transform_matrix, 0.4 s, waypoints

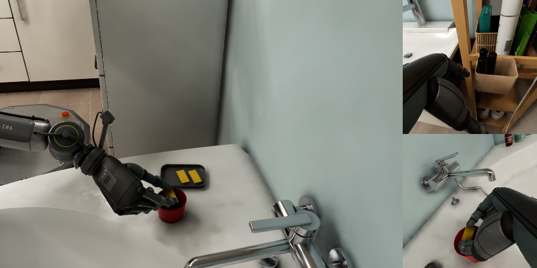R 522 -741 74, 81 14 -58, 17 -98 0, 17, tips 18 30 148, 18 78 149, 8 53 77, -12 50 69, -26 49 62. L 552 759 340, 42 22 -88, 46 -89 0, 114, tips 18 13 147, 25 -124 148, 5 -124 149, -15 -125 145, -33 -123 122. Camera 444 -1317 670, 20 78 -59, 98 -21 5
right matrix: 0.566 0.174 0.806 0.522 0.100 -0.985 0.142 -0.741 0.818 0.000 -0.575 0.074; gripper: 0.017; thumb: 0.018 0.030 0.148; index: 0.018 0.078 0.149; middle: 0.008 0.053 0.077; ring: -0.012 0.050 0.069; little: -0.026 0.049 0.062
left matrix: 0.780 0.464 0.420 0.552 0.409 -0.886 0.221 0.759 0.474 -0.001 -0.880 0.340; gripper: 0.114; thumb: 0.018 0.013 0.147; index: 0.025 -0.124 0.148; middle: 0.005 -0.124 0.149; ring: -0.015 -0.125 0.145; little: -0.033 -0.123 0.122

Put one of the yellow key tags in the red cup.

right matrix: 0.567 0.174 0.806 0.523 0.100 -0.985 0.142 -0.741 0.818 0.000 -0.575 0.069; gripper: 0.001; thumb: 0.018 0.036 0.147; index: 0.018 0.071 0.148; ring: -0.012 0.051 0.069; little: -0.025 0.049 0.062
left matrix: 0.779 0.465 0.421 0.552 0.409 -0.886 0.221 0.759 0.475 0.000 -0.880 0.340
